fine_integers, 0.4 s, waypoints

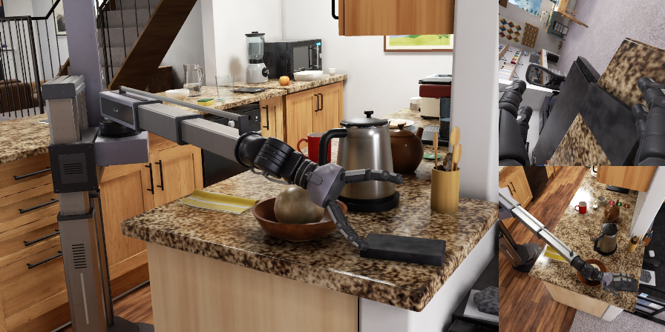R 610 -1162 1023, 70 -61 -36, -53 -12 -84, 126, tips 18 -74 147, 18 74 146, -18 73 147, -18 -74 147. Camera 201 -2191 1405, 15 96 -25, 99 -16 -4
61034,-116232,102330,-14653,19206,-16286,12610,1842,-7420,14704,1842,7397,14640,-1842,7347,14696,-1842,-7412,14659

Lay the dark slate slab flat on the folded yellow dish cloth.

61327,-116367,101942,-16250,18691,-16517,11588,1842,-6566,14759,1842,6636,14750,-1842,6696,14791,-1842,-6715,14767
